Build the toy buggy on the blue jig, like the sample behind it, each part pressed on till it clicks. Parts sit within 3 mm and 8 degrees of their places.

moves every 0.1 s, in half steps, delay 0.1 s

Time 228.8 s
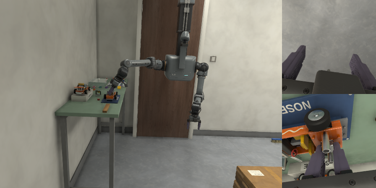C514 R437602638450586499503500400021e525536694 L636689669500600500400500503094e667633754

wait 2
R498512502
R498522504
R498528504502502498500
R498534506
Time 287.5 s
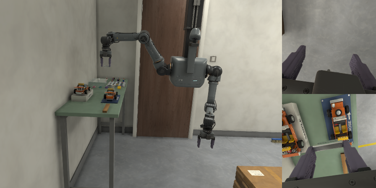C514 R429547652500600500600500502056e510481664 L637689585500600500400500503094e669633669

R540544408
R532572422e521524429
R525594441e514536425
R518606457e509540430
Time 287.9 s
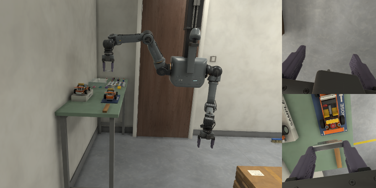C514 R437559633500600500600500502056e514485649 L637689585500600500400500503094e669633670

R513610469e503544438
R509610478
R505608488
R504600494
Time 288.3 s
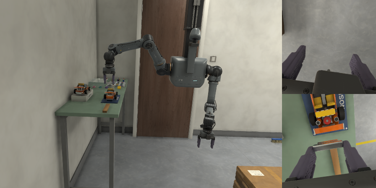C514 R440584626500600500600500502056e514496637 L637689585500600500400500503094e669633670

R502586498
R500572500
R498556500
R500540500
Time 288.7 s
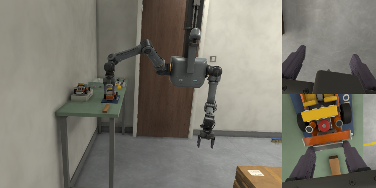C514 R440603626500600500600500502056e510504632 L637689585500600500400500503094e669633670

R500520500
hold
R500500500
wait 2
R502502500
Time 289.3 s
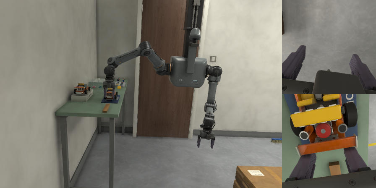C514 R440607626500600500600500502056e510505631 L637689585500600500400500503094e669633670

R502506502
R500508502
R500510500
R500510500
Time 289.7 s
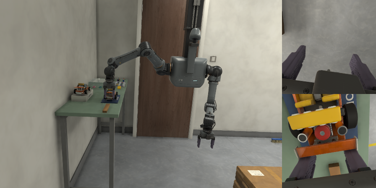C514 R440608626500600500600500502056e510506630 L637689585500600500400500503094e669633670

R500510500
hold
R500504500
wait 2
R502510502
R502516502
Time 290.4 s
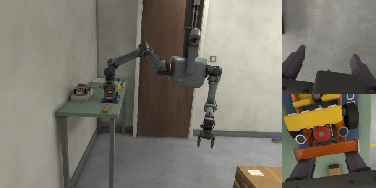C514 R440609626500600500600500502056e510507630 L637689585500600500400500503094e669633670

R502522504498502498500
R504526504
R504528506
R504530506
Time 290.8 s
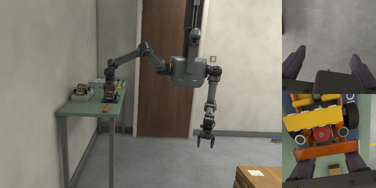C514 R440609626501600500600499502056e509507630 L636689584500600500400500503094e669632670

hold
hold
R502520504
R502512502500500500500
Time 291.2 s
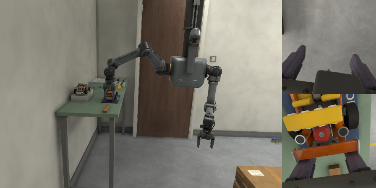C514 R440609626501600500600499502056e509507630 L636689584500600500400500503094e669633670

R500506502
R500500500500500502510
R500500500500500502506
hold
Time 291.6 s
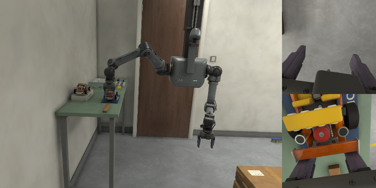C514 R440609626500600500600500502056e510507630 L637688585500600500400500503094e669633670

hold
R500494500
R500472500
R500446500
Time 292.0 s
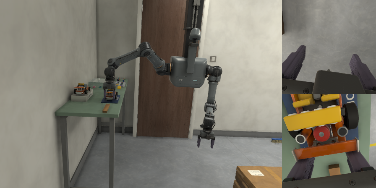C514 R440607626500600500600500502062e510505631 L637688585500600500400500503094e669633670

R498420502
R498402508502498500462
R499394526504494506500
R500398548508488510500
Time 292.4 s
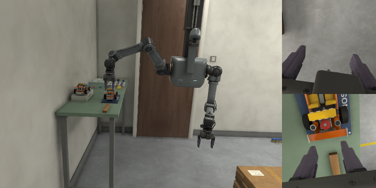C514 R440586629498600501600502504034e516495635 L637688585500600500400500503094e669633670

R502418576515482513500
R501442600519476517500
R499470614523474521500
R498494620525472523500
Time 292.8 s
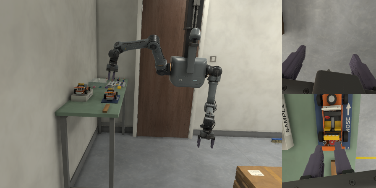C514 R440572650483598513597513522024e528494630 L637688585500600500400500503094e669633670

R498508624527472521500
R500514624529472519500
R498516624531472519500
R498516624533474518500
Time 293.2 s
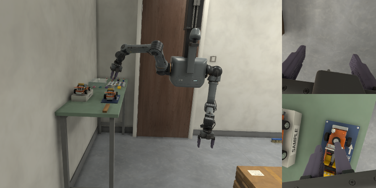C514 R440575677465590527587520546024e530506620 L637688585500600500400500503094e669633670

R500516624533476518500
R502516622533476516500
R502520620535476514500
R500526618535478514500
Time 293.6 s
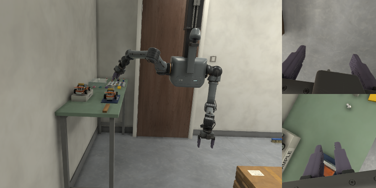C514 R441579704448575540574516566024e522519617 L637688585500600500400500503094e669633670

R499540610535482512500
R499556602533484510500
R494568588526488509500
R490578575520490507500
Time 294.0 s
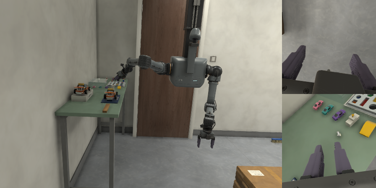C514 R440590727437560550564504577024e505534621 L637688585500600500400500503094e669633670

R482578553512494503500
R480574533506498502500
R475558521
R475540517
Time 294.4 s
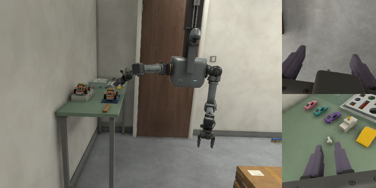C514 R436605737435555552562500579024e496547627 L637688585500600500400500503094e669633670

R484522511
R494508502
hold
hold
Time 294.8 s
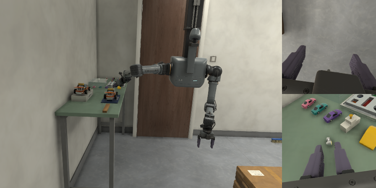C514 R434608738435555552562500579024e494548628 L637689585500600500400500503094e669633670

R490508506
R479518515
R473522521
R473522519
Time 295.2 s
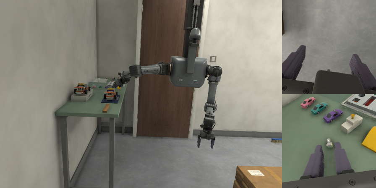C514 R430611741435556551562500579024e490550632 L637689585500600500400500503094e669633670

R477520517
R481518513
R484512511
R490510508
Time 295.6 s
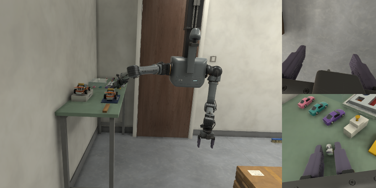C514 R426615744435555552562500579024e487552636 L637688585500600500400500503094e669633670

R494506504
hold
hold
R502498500500500500475
hold
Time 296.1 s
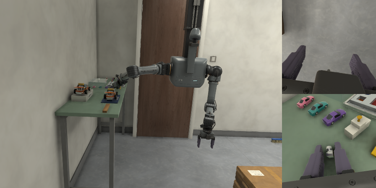C514 R425615745435556551562500579024e486552637 L637689585500600500400500503094e669633670

R500500500
hold
hold
hold
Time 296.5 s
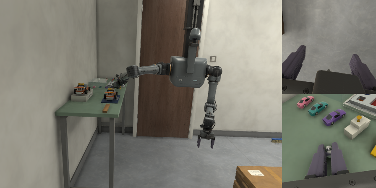C514 R425615745435556551562500579013e486552637 L637689585500600500400500503094e669633670

hold
hold
R500480500
R500458500500500498500
R500442492502498490500
